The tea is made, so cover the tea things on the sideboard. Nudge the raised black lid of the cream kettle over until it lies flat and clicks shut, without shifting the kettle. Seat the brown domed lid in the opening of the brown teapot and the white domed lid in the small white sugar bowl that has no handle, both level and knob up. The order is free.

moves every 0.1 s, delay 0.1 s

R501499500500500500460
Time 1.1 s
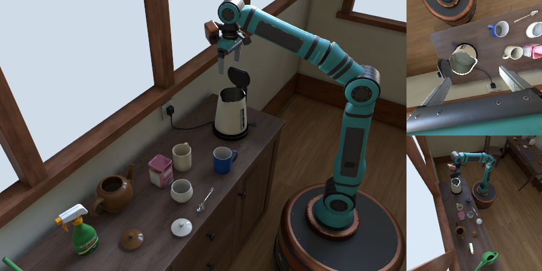C541 R523685569500600500443500418110

R504501503501500502460
R509503509503499505460
R517505518506499509470
R523507526508499512500
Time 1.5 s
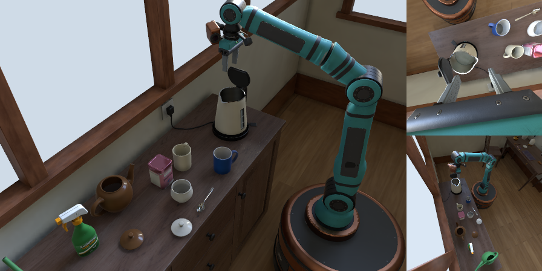C541 R525686571495600503444500417049

R528510532510499515500
R531512535511498516500
R534512538512498517500
R536512540512498518500
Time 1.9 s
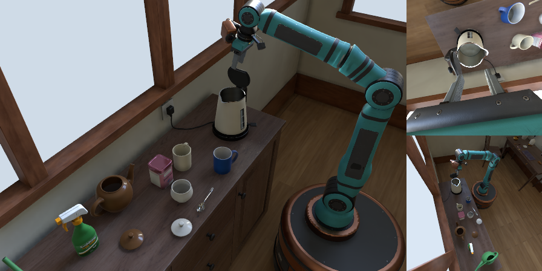C541 R534690583477596514446500416049

R537512541512499518500
R538511541511499516500
R535510537510499513500
R530508532508499510500
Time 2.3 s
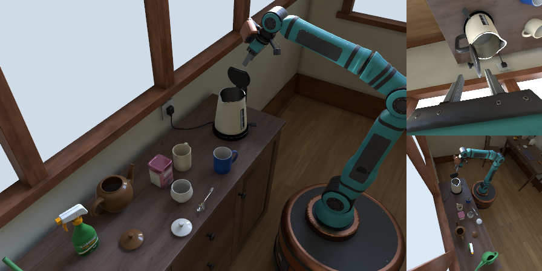C541 R547695597459588525447499415049

R521505522505500507500
R512502512
hold
hold
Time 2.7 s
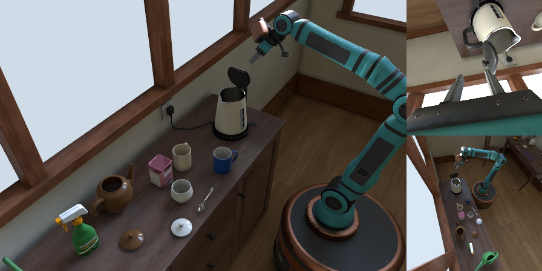C541 R552696603453584528447499415049

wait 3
R501498499
R502497499
hold
hold
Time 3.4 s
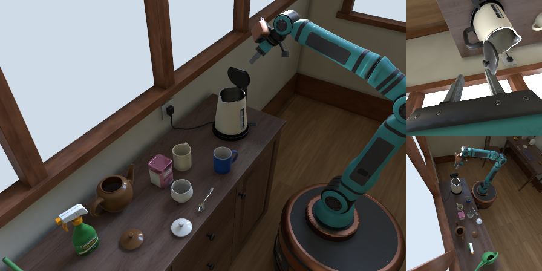C541 R552696603454584528447500415049

hold
R500501499
R498510500
R495521500
R492531499
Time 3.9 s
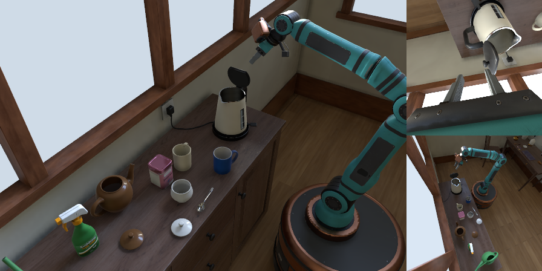C541 R552698603454584528447500415049

R489534496501499500500
R487527489
R485517482
R484510476500500500500
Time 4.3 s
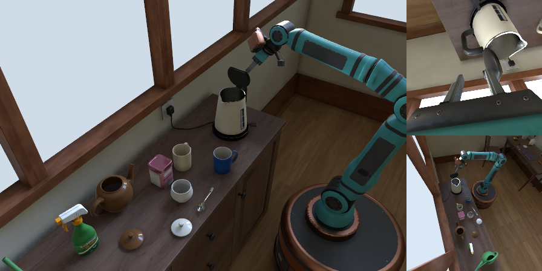C541 R547709601454584529448500415049

R484506474
R485503469
R488498464
R491491458
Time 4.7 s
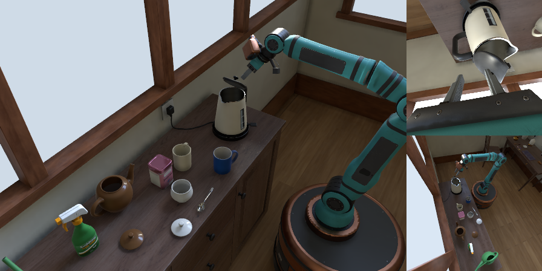C541 R542711592454584529448501415049

R494487456
R495485458
R496486464
R497491476
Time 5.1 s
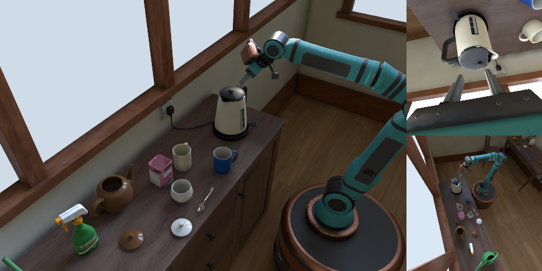C541 R539707577454584529448501415049

hold
hold
hold
R497502489499498500500
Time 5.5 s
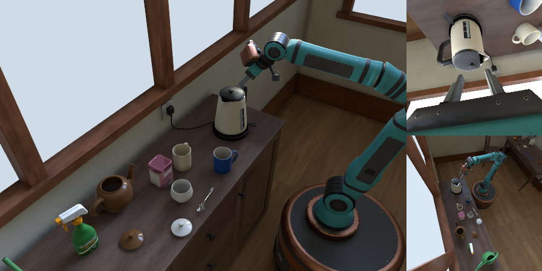C541 R539706573454584529448501415049

R492507477499496500500
R485513462500494501500
R480517452500492501500
R477519445500491501500
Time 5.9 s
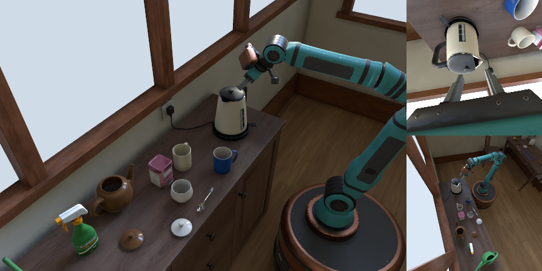C541 R535709565452584526452500412049

R475520441500490500500
R475521440500490501500
R475521439500490501500
R475522439499490501500
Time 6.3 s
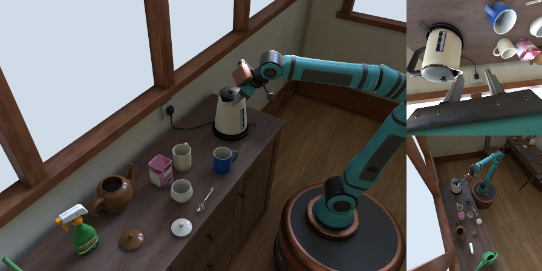C541 R526716545449583522462501408049

R475522439499490501500
R475522439499489501500
R475521440499489501500
R475521440499489500500
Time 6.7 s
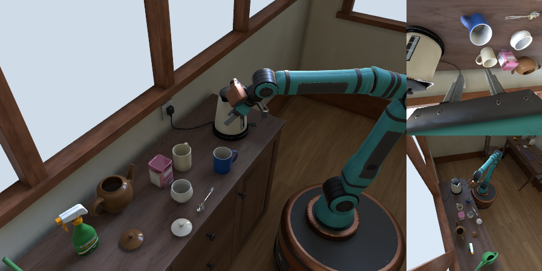C541 R518724524446583516473500404049

R475521439499490500500
R475521439499490501500
R475521439500490501500
R476522440500490501500
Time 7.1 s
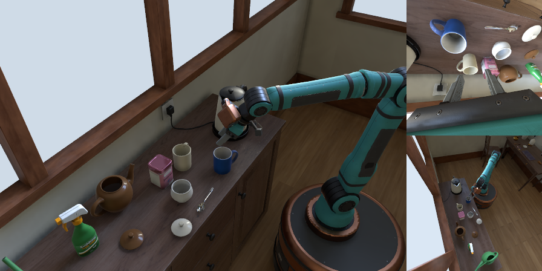C541 R509732503445583509484500401049

R476522440499490501500
R476522440499489501500
R475521440499489501500
R475521440499489501500
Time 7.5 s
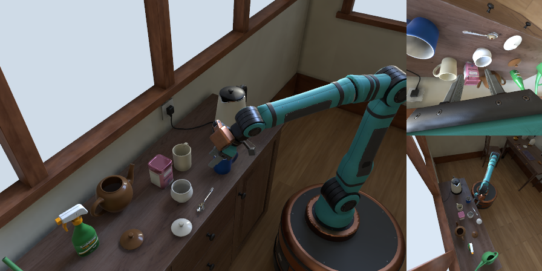C541 R500740482444583502496500400049

R475523441499490500500
R474525442499489501500
R474529445499489501500
R473533450499488501500
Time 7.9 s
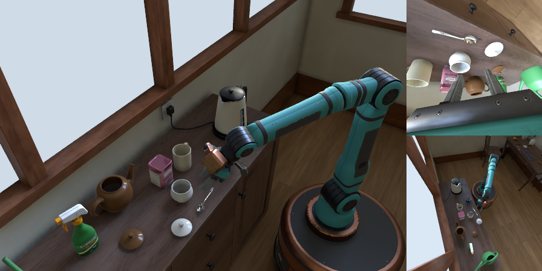C541 R491748462443582495509500400049

R474537456499488501500
R477537467499489501500
R481534478499490501500
R489522490
